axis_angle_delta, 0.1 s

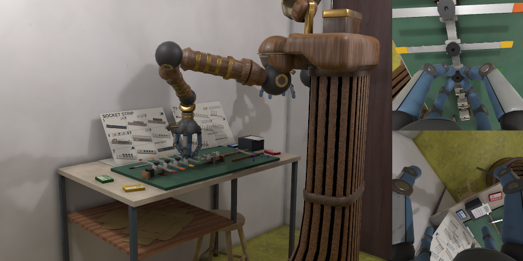R 451 -678 318, 0 0 -100, 0 100 0, 195, tips 0 -110 179, 109 0 179, 0 109 179, -109 0 179. L 548 199 90, 0 0 -100, 92 38 0, 21, tips 0 20 178, 20 0 177, 0 -20 177, -20 1 177. Base. Camera -611 1918 573, 53 -83 -17, -84 -54 0

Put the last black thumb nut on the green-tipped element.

right position: 0.0 0.0 0.0; rotation: -0.64 -0.76 0.03 0.1
left position: 0.0 0.0 0.1; rotation: 0.00 0.00 -1.00 23.0; gripper: 0.6; thumb: 0.0 -1.2 -0.6; index: -1.6 0.0 -0.9; middle: -0.1 1.7 -1.0; ring: 1.6 0.0 -0.9
base: 0.0 0.0 0.0
